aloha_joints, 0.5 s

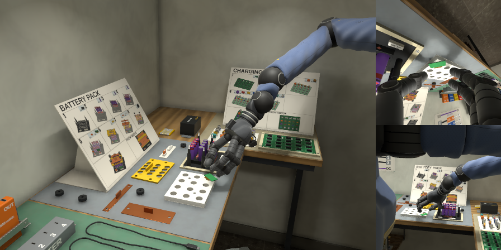R joints 93 73 -118 134 -23 -19 8, 624 -219 863, 47 53 -71, -61 78 17, 49, tips 0 -36 176, 15 35 178, -15 35 178. Torso joints 664. Base. Camera 459 615 1320, 27 -90 -35, -96 -30 1
[1.617, 1.277, -2.062, 2.338, -0.403, -0.329, 0.145, 0.32, 0.000, -0.036, 0.176, 0.015, 0.035, 0.178, -0.015, 0.035, 0.178, 0.664, 0.000, 0.000, 0.000]

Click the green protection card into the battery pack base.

[1.595, 1.269, -2.065, 2.327, -0.379, -0.334, 0.115, 0.32, 0.000, -0.036, 0.177, 0.015, 0.036, 0.178, -0.015, 0.035, 0.178, 0.664, 0.000, 0.000, 0.000]
